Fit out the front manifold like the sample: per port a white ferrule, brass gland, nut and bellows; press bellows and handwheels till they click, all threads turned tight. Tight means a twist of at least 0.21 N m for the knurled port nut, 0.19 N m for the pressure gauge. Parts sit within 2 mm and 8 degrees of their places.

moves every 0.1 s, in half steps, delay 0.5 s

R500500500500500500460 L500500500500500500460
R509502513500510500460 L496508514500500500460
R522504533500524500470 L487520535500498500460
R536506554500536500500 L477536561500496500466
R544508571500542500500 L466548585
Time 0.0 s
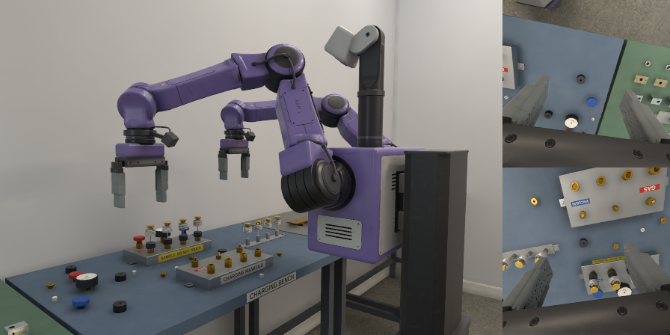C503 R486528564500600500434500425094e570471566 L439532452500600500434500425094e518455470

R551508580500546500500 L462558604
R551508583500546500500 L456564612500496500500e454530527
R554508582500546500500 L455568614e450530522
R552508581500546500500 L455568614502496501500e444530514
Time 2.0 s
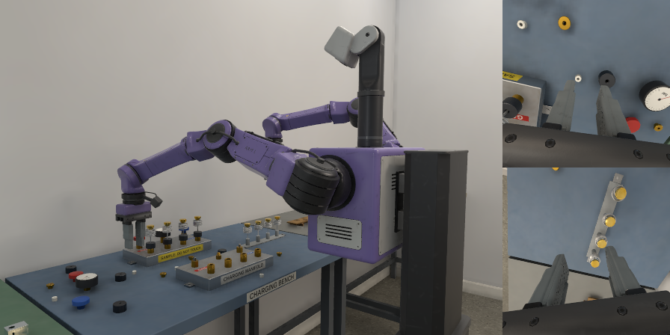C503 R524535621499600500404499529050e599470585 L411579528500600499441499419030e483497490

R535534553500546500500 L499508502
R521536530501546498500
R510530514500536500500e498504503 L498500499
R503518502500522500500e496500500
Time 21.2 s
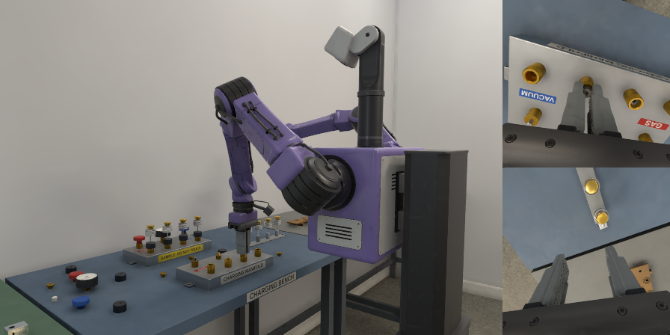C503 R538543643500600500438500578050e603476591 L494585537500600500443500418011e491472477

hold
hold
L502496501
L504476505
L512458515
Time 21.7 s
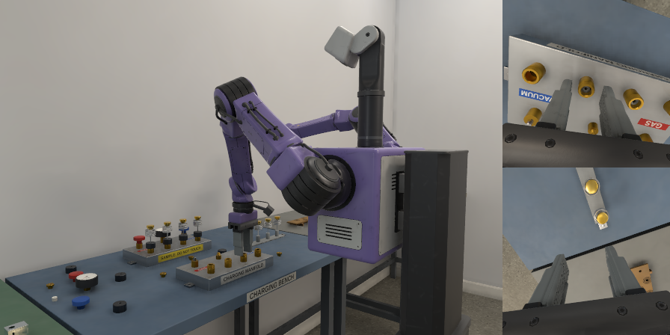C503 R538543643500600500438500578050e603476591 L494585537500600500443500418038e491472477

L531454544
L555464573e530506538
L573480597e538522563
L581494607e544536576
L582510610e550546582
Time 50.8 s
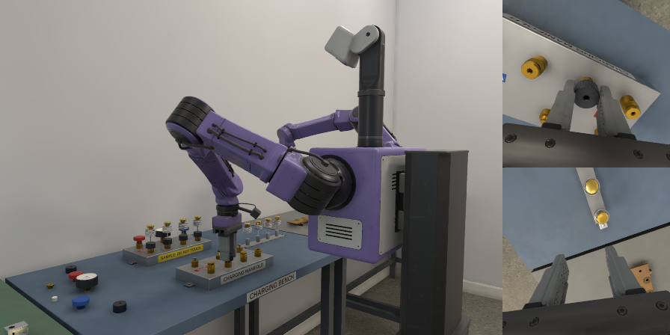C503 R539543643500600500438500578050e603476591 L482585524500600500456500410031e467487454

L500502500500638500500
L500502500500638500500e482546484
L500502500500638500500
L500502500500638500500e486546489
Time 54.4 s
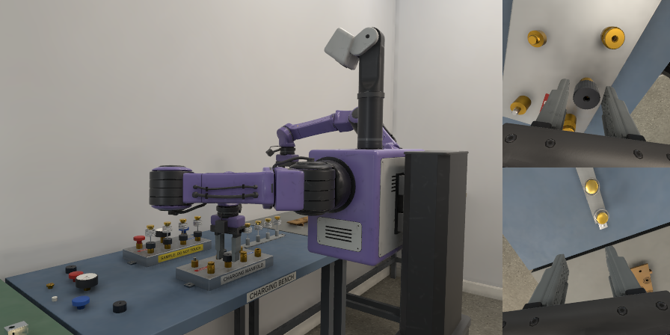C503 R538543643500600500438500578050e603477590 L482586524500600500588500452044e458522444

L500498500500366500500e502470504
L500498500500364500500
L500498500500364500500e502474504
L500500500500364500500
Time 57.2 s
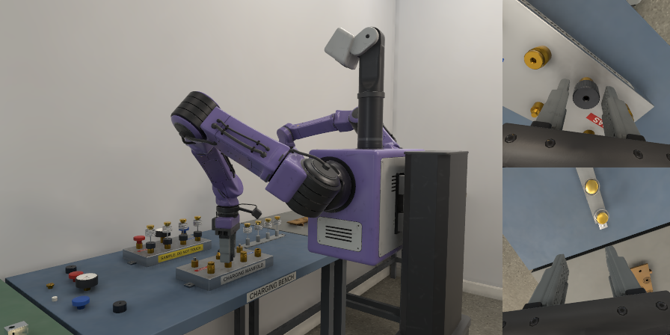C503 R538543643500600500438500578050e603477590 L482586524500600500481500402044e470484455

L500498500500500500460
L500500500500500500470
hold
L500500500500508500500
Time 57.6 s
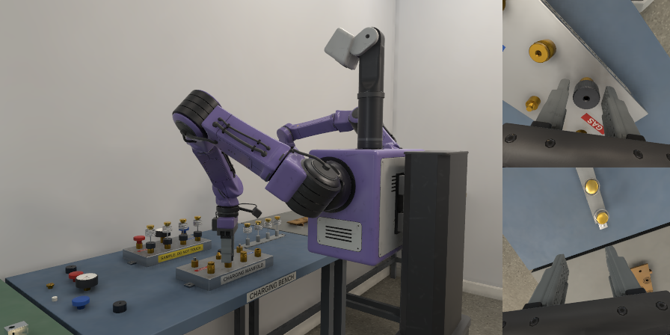C503 R538543643500600500438500578050e603477590 L482586524500600500490500401044e471483456

L500500500500546500500
L500500500500590500500e479530484
L500500500500622500500
L500500500500636500500e470548476
L501500498500640500500
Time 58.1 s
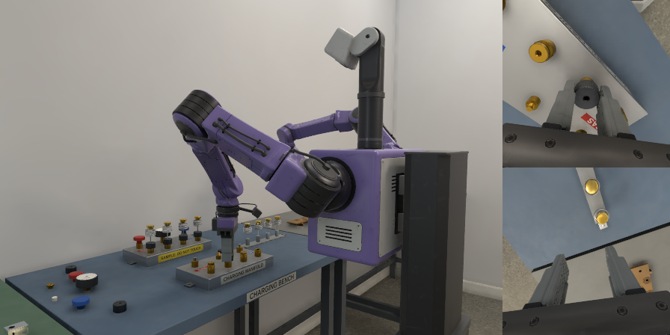C503 R538543643500600500438500578050e603477590 L482586524500600500489500401030e471483456

L501500498500640500500e474550478
L501500498500640500500
L501500498500642500500e480546483
L501500498500642500500
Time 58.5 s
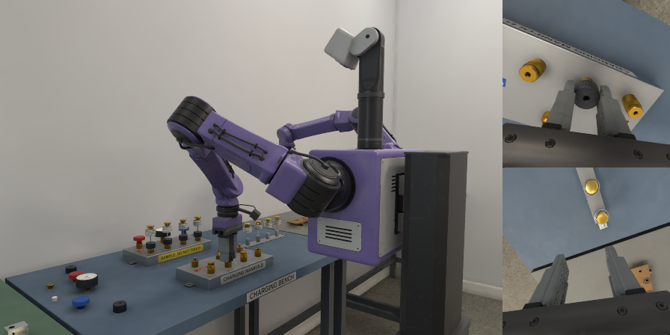C503 R538544643500600500438500578050e603477590 L482586524500600500443500418030e468487454

L500500500502642501500e484544485
L498500499502642501500
L498500499502640501500e487542487
L498500499502640501500
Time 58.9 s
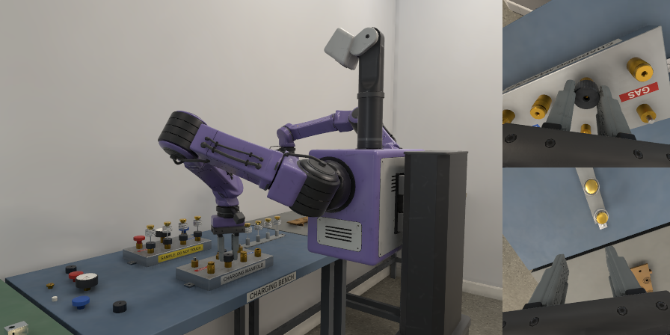C503 R538543643500600500438500578050e603477590 L482586524500600500401500485030e464495450

L498500499502642501500e492536490
L498500499502642501500e492538490
L498500499502642501500
L498500499502642501500e494536491
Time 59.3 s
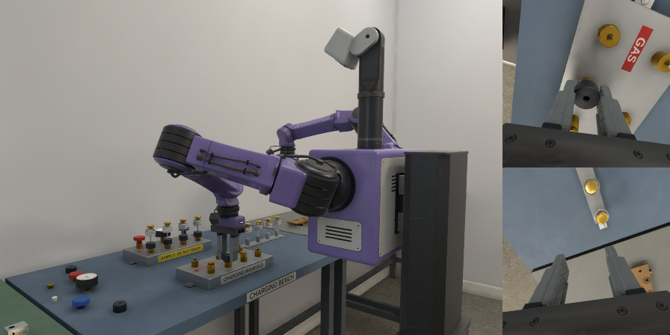C503 R538543643500600500438500578050e603477590 L483586524500600500422500562030e461502448

L498500499502642501500
L498500499502642501500e495536490
L497500501501640498500
L497500501501640498500e497534493
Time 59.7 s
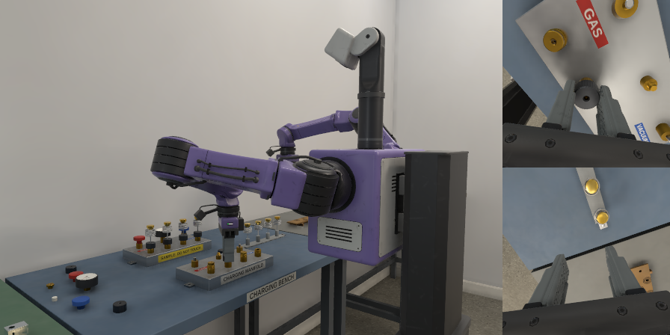C503 R539544643500600500438500578050e603477590 L483586524500600499492501600030e459508447

L499500502501640498500
L499500502501642498500e497536491
L499500502501642498500
L499500502501642498500
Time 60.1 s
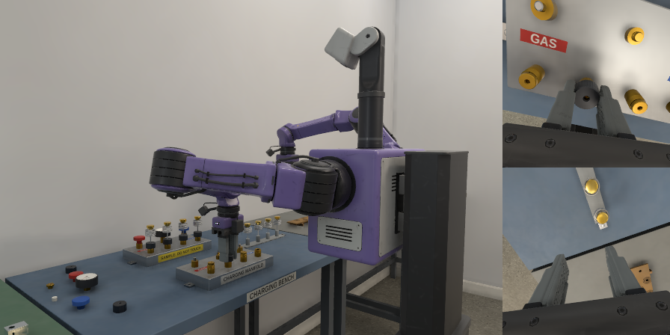C503 R538543643500600500438500578050e603477590 L483586524500600499574501567030e458515445

L500500500501634498500e500528496
L500500500501596498500
L500500500501552498500
hold
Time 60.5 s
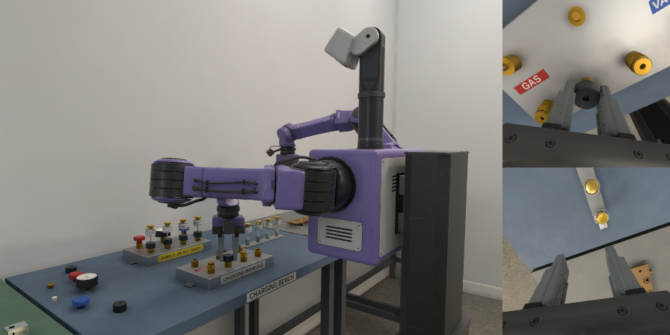C503 R538543643500600500438500578050e603477590 L483586524499600499600501491030e458520445

hold
hold
hold
L500500500500500500514
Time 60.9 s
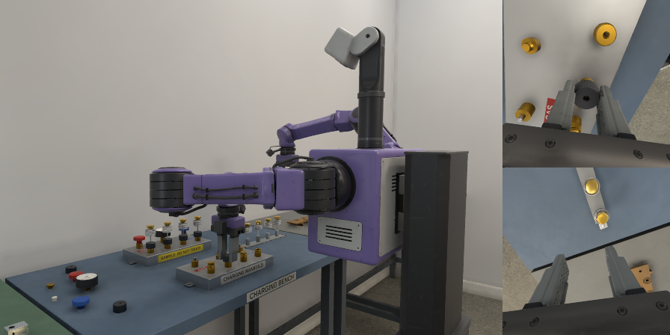C503 R538544643500600500438500578050e603477590 L482586524499600500578500438030e458523444

hold
hold
hold
L500498500500478500500
L500498500500436500500
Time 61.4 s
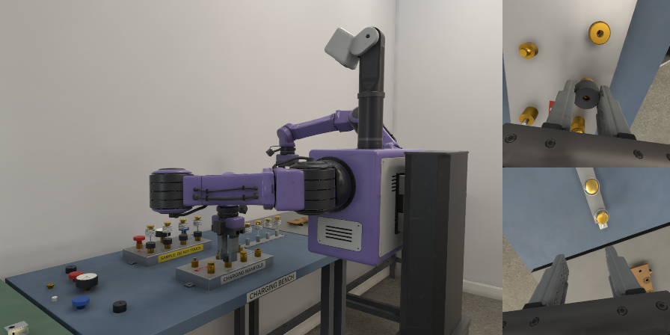C503 R538543643500600500438500578050e603477590 L482586524500600500576500434030e458524444

L500500500500396500500e499482502
L500500500500374500500
L502500501501368498500
L500498500500366500500e501474503
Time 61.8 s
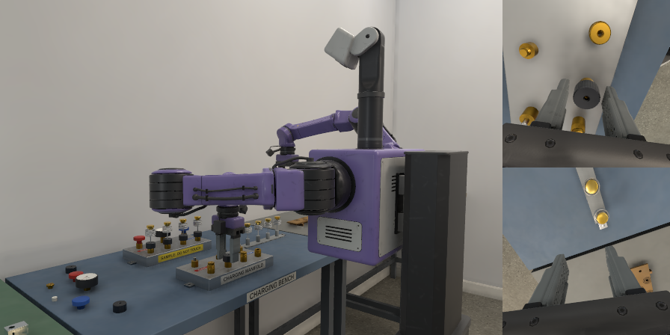C503 R538543643500600500438500578050e603477590 L482586524500600500577500436044e458523444

L501500498500364500500
L501500498500364500500
L500500500500364500500e502470504
L500498500500364500500
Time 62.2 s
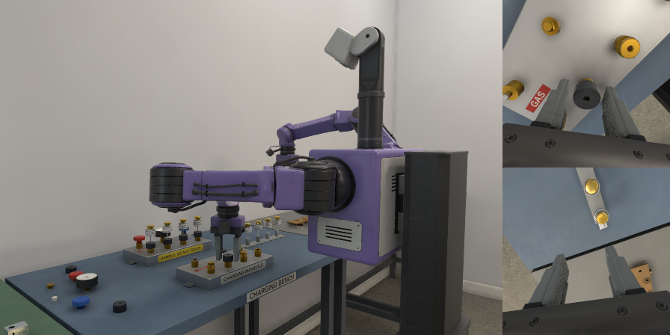C503 R538543643500600500438500578050e603477590 L482586524500600500599500486044e458521444

L500500500501364498500e504474505
L500500500500364500500
L500500500500364500500e504474505
L500498500498364499500
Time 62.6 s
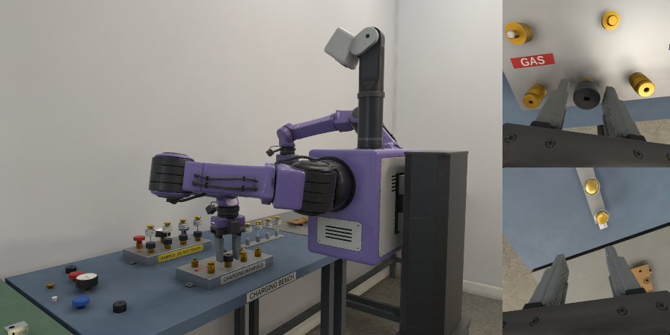C503 R538543643500600500438500578050e603477590 L482586524500600500580500560044e458516445

L500498500501364498500
L500500500500366500500e508468510
L500500500500366500500
L500500500498366499500
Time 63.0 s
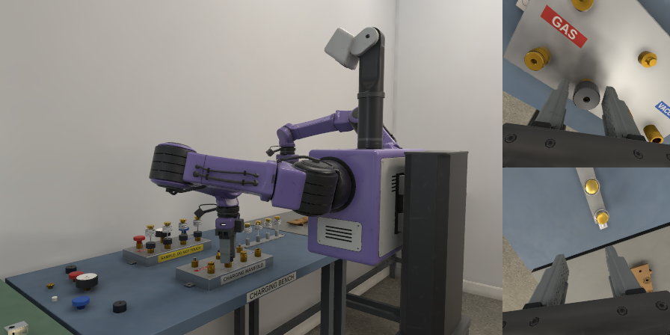C503 R538543643500600500438500578050e603477590 L482586524500600500514500599044e459511446

L500498500500364500500e511464509
L500500500500364500500
L500500500500364500500
L500500500501364498500e516462512
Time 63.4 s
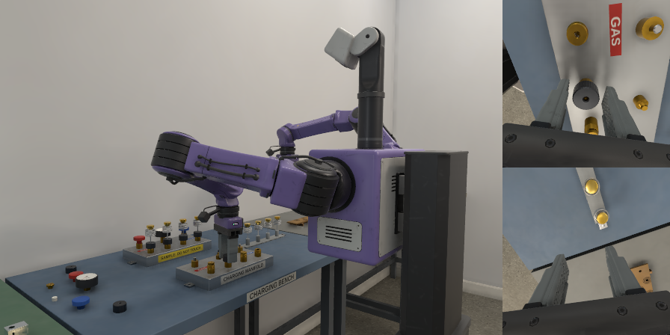C503 R538543643500600500438500578050e603477590 L482586524500600500440500580044e460505447

L500498500501364498500
L501500498500364500500e519462515
L501500498498364499500
L501500498498366499500e523458520
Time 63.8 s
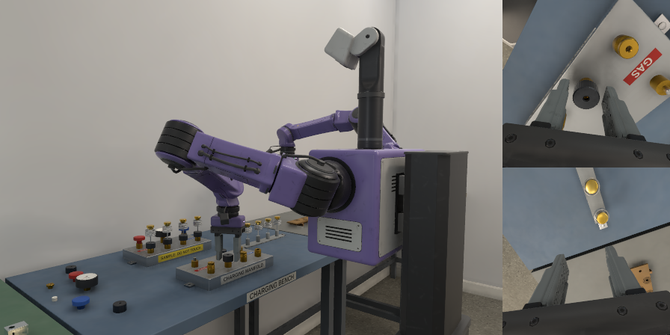C503 R538543643500600500438500578050e603477590 L482586524500600500401500514044e462499449

L498498499500388500500
L498498499500430500500
L500500500
hold
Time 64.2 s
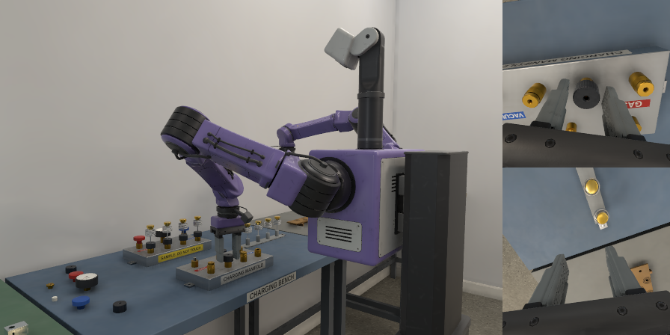C503 R538543643500600500438500578050e603477590 L483586524500600500426500432044e466491452

hold
hold
L500500500500500500460
L500500500500500500460
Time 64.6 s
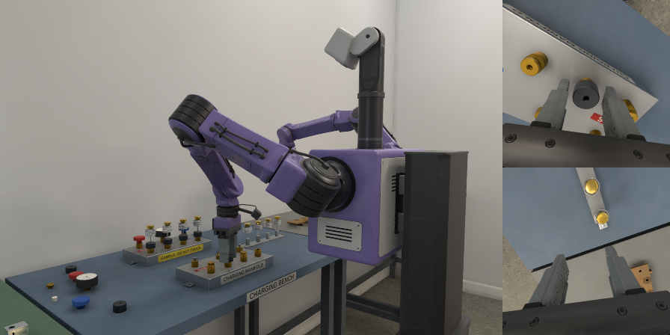C503 R538543643500600500438500578050e603477590 L483586524500600500467500405044e469486455

L500500500500500500464
hold
L500500500500508500500
L500500500500544500500e488518490
L500500500500586500500
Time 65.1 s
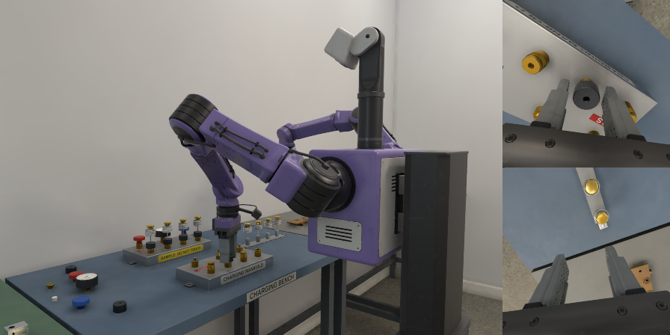C503 R538543643500600500438500578050e603477590 L483586524500600500468500405036e469486455

L500500500500616500500e475542479
L500500500500630500500
L500500500500634500500e476544478
L500500500500636500500
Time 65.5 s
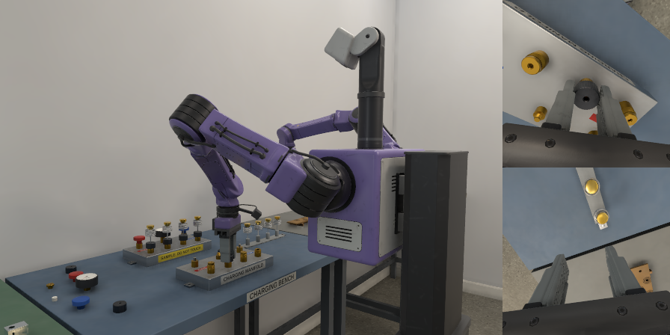C503 R538543643500600500438500578050e603477590 L483586524500600500466500406031e469486455

L500500500500636500500e480546483
L500500500500636500500
L500500500500636500500
L500500500500636500500e485542486
